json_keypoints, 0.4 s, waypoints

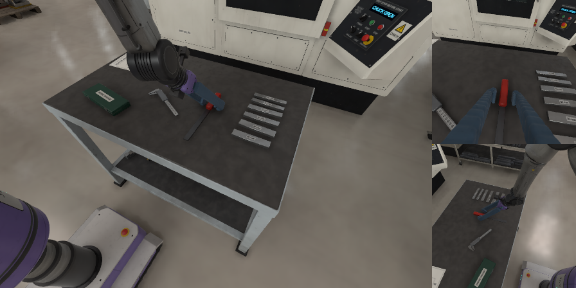R 791 -345 30, 65 1 -76, 2 -100 0, 55. Camera 223 -656 557, 55 28 -79, 45 -89 0
{"arm": {"points": [712.8, -346.0, 121.3, 790.4, -307.1, 30.3, 791.7, -382.5, 30.4]}}

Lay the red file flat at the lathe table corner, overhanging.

{"arm": {"points": [712.5, -346.2, 120.0, 790.6, -334.5, 29.0, 791.0, -354.9, 29.0]}}
